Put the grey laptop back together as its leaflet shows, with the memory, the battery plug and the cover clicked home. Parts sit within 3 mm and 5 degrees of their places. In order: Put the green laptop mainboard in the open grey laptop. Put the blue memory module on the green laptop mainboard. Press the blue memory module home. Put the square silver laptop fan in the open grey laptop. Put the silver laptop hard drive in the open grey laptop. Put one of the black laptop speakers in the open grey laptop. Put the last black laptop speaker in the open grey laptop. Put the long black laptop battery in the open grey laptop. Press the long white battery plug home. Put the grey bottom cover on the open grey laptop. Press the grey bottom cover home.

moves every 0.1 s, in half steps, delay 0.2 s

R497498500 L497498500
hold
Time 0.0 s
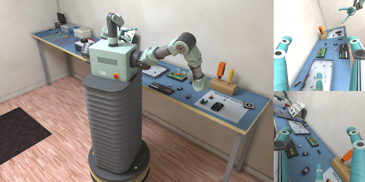C533 R591675592493508599600504507142t500418647i571541647m429541647e565607529 L494661707593517467469486406142t500582647i571459647m429459647e404708707

hold
R497496497
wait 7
L497498497499500501500
L499500499496498504500
L501502499491498505500
L503502500488496508500
L506504500484496512500
L507506502481494515500
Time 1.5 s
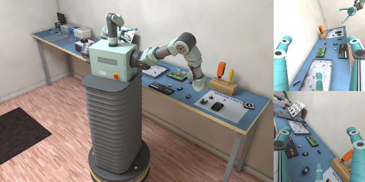C533 R591675592493508599600504507142t500418647i571541647m429541647e565607529 L495661707593518467470483406142t500582647i571459647m429459647e404708707

L508510503475494517500e497486508
L508512503472492520500
L510514505469490523500
L511514503466488525500
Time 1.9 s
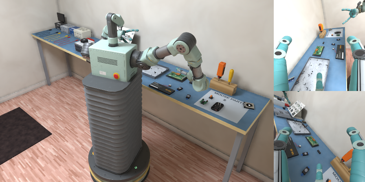C533 R591675592493508599600504507142t500418647i571541647m429541647e565607529 L496663707592522468475470408142t500582647i571459647m429459647e405707708

L513518505462486527500e499480511
L512518508460482528500e497476514
L512520510458480531500e494474514
L511522512456476532500e497474514
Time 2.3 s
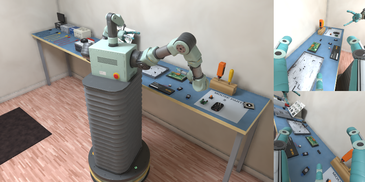C533 R591675592493508599600504507142t500418647i571541647m429541647e565607529 L499666708591529469487449415142t500582647i571459647m429459647e405704710

L511524512453474535500e499472514
L509528513452470536500e498474513
L511528515450466537500e499472514
L508530517450462537500e497470514
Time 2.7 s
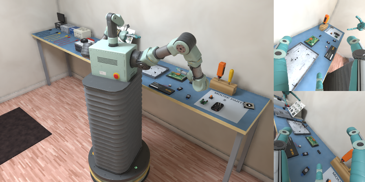C533 R591675592493508599600504507142t500418647i571541647m429541647e565607529 L501671710588538472509428431142t500582647i571459647m429459647e404699712

L506530519450458537500e497468514
L503532521449454536500e495468513
L500532524449450536500e495468513
L497534527449446536500e495466513
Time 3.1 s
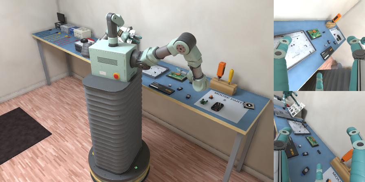C533 R591675592493508599600504507142t500418647i571541647m429541647e565607529 L503677713583550477539417461142t500582647i571459647m429459647e404694715

L494534529449444536500e495466513
L493534531449440533500e495464513
L490534534450436532500e494466511
L487534536453432529500e492466510
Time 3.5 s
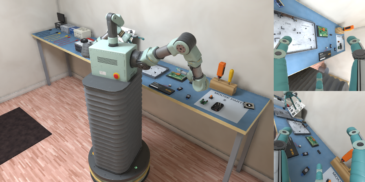C533 R591675592493508599600504507142t500418647i571541647m429541647e565607529 L503683718577562485563423503142t500582647i571459647m429459647e403688717

L483532537456430529500e492462510
L480532540459428526500e494466508
L477530540459426524500e494464508
L475528541462424521500e493466507
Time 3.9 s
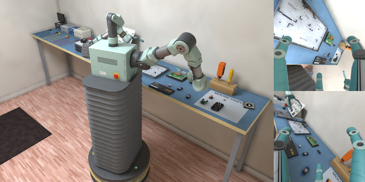C533 R591675592493508599600504507142t500418647i571541647m429541647e564607529 L501690725568573494566443549142t500582647i571459647m429459647e401682719

L471526543465424518500e491468505
L468526542468424516500e491466505
L465524542471422513500e490470504
L464520544475422512500e490470504
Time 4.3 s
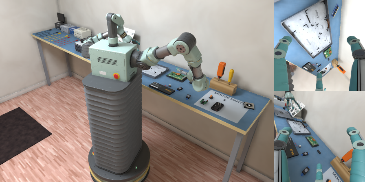C533 R591675592493508599600504507142t500418647i571541647m429541647e565607529 L497696733558582505541466585142t500582647i571459647m429459647e400676720

L463518542477424510500e491472502
L463516542480426508500e491470502
L461514541483428505500e494472503
L461512541486430502500e490476501
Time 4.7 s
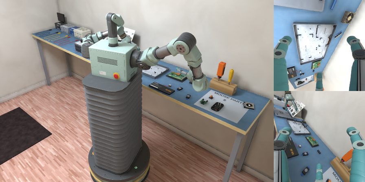C533 R591675592493508599600504507142t500418647i571541647m429541647e565607529 L491700741547587515499483599142t500582647i571459647m429459647e398671721

L460510539487432501500e493476501
L460508536489436499500e489476499
L460506534492440500500e492478500
L463506531493444498500e492480500
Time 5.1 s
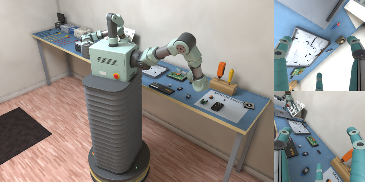C533 R591675592493508599600504507142t500418647i571541647m429541647e565607529 L485703749536590524458492590142t500582647i571459647m429459647e396666721

L466504528496448498500e494484500
L468504527497452497500e494484500
R497496500 L469500523499456496500e497484500
L471500521499460496500e497486500
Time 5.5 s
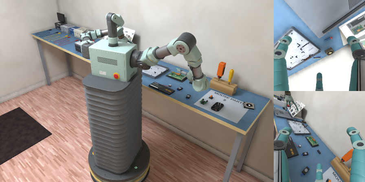C533 R591675592493508599600504507142t500418647i571541647m429541647e565607529 L478705755527591531429497571142t500582647i571459647m429459647e395663721

L474498519499466496500e497486500
L477500516500472497500
L481500512500476497500
L485498508500482497500
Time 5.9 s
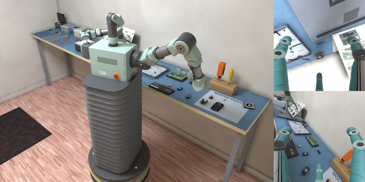C533 R591675592493508599600504507142t500418647i571541647m429541647e565607529 L473705759520591536414499551142t500582647i571459647m429459647e394660721

L490496507500486497500
L493498504
hold
hold
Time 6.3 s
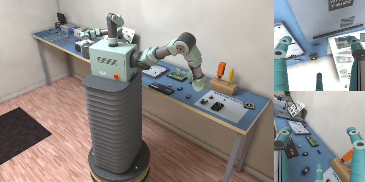C533 R591675592493508599600504507142t500418647i571541647m429541647e564607529 L471705761517591538408501540142t500582647i571459647m429459647e393660720

hold
hold
hold
L497496497
L494494497
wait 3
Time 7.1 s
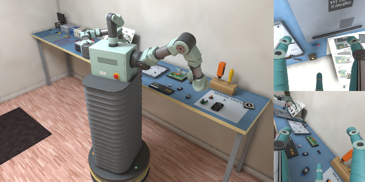C533 R591675592493508599600504507142t500418647i571541647m429541647e564607529 L470705761517591539408501538142t500582647i571459647m429459647e393660720

L499502499499500501500t500499500i499500500m501500500
L499520501491498505500t500491500i492505500m508505500
L500546503480498508500t500488500i490506500m510506500
L501582507461496517500t500489500i490506500m510506500
L502604511447496522500t500492500i491505500m509505500
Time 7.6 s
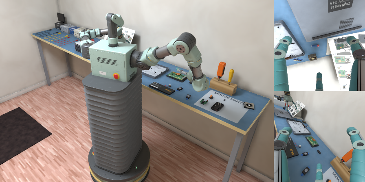C533 R591675592493508599600504507142t500418647i571541647m429541647e564607529 L470706761516591538408500538142t500579647i569460647m431460647e393660720

L504598510445496523500t500494500i490506500m510506500
L502572509454498518500t500495500i490506500m510506500
L500538503474498510500t500495500i490505500m510505500
Lt500493500i490506500m510506500
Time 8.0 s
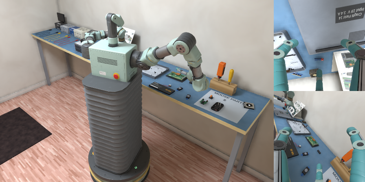C533 R591675592493508599600504507142t500418647i571541647m429541647e565607529 L471722762504599512407500536114t500566647i556468647m444468647e406664723

L496500498t500492500i490506500m510506500
Lt500492500i490506498m510506498
L497498500500500500500t500492499i490506493m510506493
Lt500491499i490506489m510506489
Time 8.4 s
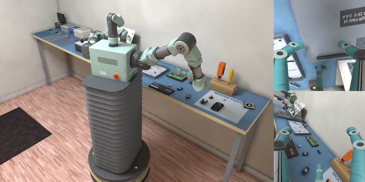C533 R591675592493508599600504507142t500418647i571541647m429541647e564607529 L471727762500600500406500535090t500558647i544475647m456475647e412665723

Lt500491500i491505488m509505488
Lt500488494i496502494m504502494
Lt500488491i497501496m503501496
Lt500489488
